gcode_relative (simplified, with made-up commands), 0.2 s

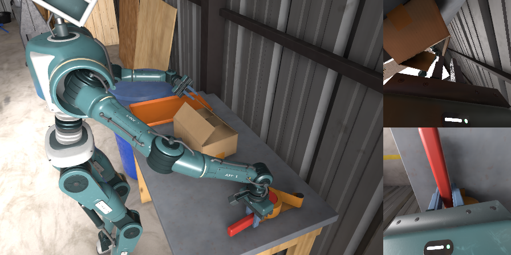R 479 -544 797, 0 0 -100, -17 99 0, 22. L 549 122 938, 23 -96 -14, 76 9 65, 18. Base. Camera 49 -1044 1609, 32 76 -56, 92 -39 -1

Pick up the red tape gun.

T1 G91 G1 X1.0 Y0.2 Z17.1 A0.0 B0.0 C0.4 S0.0
T2 G91 G1 X0.1 Y0.0 Z0.0 A0.0 B0.0 C-0.5 S57.7
